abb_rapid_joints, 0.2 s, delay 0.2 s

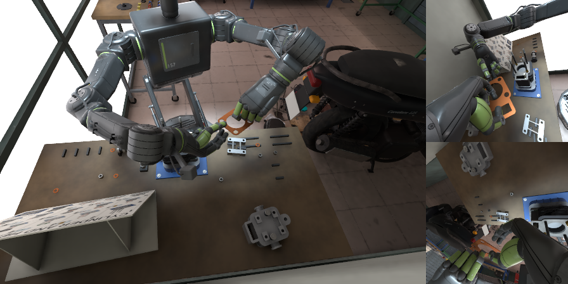R joints 92 29 -69 59 130 -89 109, 553 -49 1065, -27 96 1, 8 4 -100, 21, tips 15 28 124, 23 65 125, 6 65 125, -10 40 66, -22 39 60. L joints 101 21 -68 63 112 -87 -25, 533 36 1062, -12 -5 -99, -25 97 -2, 8, tips 18 -30 107, 18 -62 108, 6 -45 63, -10 -43 56, -22 -42 51. Torso joints 298. Base. Camera 829 -229 1498, -48 27 -83, 44 90 3
T_ROB_R: MoveAbsJ [92.0,28.9,-68.9,58.5,130.3,-89.2,108.7], vmax, fine, tool0;
T_ROB_R: g_MoveTo 21.4;
T_ROB_R: Set_thumb [15.2,28.5,124.4];
T_ROB_R: Set_index [23.3,64.7,125.1];
T_ROB_R: Set_middle [6.2,65.2,125.4];
T_ROB_R: Set_ring [-9.9,40.3,66.1];
T_ROB_R: Set_little [-21.5,38.9,59.7];
T_ROB_L: MoveAbsJ [100.9,20.8,-68.4,62.5,111.9,-86.6,-24.7], vmax, fine, tool0;
T_ROB_L: g_MoveTo 8.2;
T_ROB_L: Set_thumb [17.6,-30.3,106.6];
T_ROB_L: Set_index [17.7,-62.3,108.4];
T_ROB_L: Set_middle [6.5,-44.6,62.7];
T_ROB_L: Set_ring [-10.0,-43.0,56.3];
T_ROB_L: Set_little [-21.9,-41.7,50.9];
Set_torso [297.7];
Set_base [0.0,0.0,0.0];

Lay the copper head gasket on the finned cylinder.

T_ROB_R: MoveAbsJ [91.7,28.6,-68.8,60.5,129.7,-87.6,109.9], vmax, fine, tool0;
T_ROB_R: g_MoveTo 5.3;
T_ROB_R: Set_thumb [15.3,37.5,124.4];
T_ROB_R: Set_index [23.4,57.5,125.2];
T_ROB_R: Set_middle [6.2,56.1,125.5];
T_ROB_R: Set_ring [-9.9,40.4,66.8];
T_ROB_R: Set_little [-21.0,39.0,60.4];
T_ROB_L: MoveAbsJ [100.8,20.8,-68.4,62.5,111.9,-86.5,-24.7], vmax, fine, tool0;
T_ROB_L: g_MoveTo 0.0;
T_ROB_L: Set_thumb [17.4,-33.3,104.4];
T_ROB_L: Set_index [18.8,-55.5,105.1];
T_ROB_L: Set_middle [6.5,-44.7,62.7];
T_ROB_L: Set_ring [-10.1,-43.2,56.2];
T_ROB_L: Set_little [-21.3,-40.9,51.3];
Set_base [0.0,-0.1,0.0];
